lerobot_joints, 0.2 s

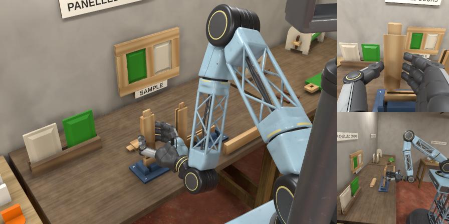R joints 14 58 23 142 -9 -105 69, 674 95 1024, 99 13 0, 13 -99 -1, 44, tips 0 -34 175, 30 34 177, 0 34 177, -30 34 178. Torso joints 582. Base. Camera -252 526 1814, 73 -40 -56, -49 -87 -1
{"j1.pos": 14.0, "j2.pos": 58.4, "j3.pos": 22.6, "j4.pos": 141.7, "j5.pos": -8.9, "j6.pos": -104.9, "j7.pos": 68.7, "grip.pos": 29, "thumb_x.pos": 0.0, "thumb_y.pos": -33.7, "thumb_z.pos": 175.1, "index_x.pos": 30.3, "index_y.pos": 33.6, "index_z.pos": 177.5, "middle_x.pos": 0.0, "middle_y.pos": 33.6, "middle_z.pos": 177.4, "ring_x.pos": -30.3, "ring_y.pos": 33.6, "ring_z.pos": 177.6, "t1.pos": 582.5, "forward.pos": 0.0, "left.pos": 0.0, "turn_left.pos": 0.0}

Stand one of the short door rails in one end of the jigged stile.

{"j1.pos": 13.6, "j2.pos": 60.3, "j3.pos": 21.8, "j4.pos": 140.8, "j5.pos": -9.7, "j6.pos": -106.2, "j7.pos": 68.1, "grip.pos": 19, "thumb_x.pos": 0.0, "thumb_y.pos": -11.8, "thumb_z.pos": 168.0, "index_x.pos": 30.3, "index_y.pos": 20.3, "index_z.pos": 174.4, "middle_x.pos": 0.0, "middle_y.pos": 20.3, "middle_z.pos": 174.2, "ring_x.pos": -30.3, "ring_y.pos": 20.2, "ring_z.pos": 174.5, "t1.pos": 582.5, "forward.pos": -0.1, "left.pos": 0.0, "turn_left.pos": 0.0}
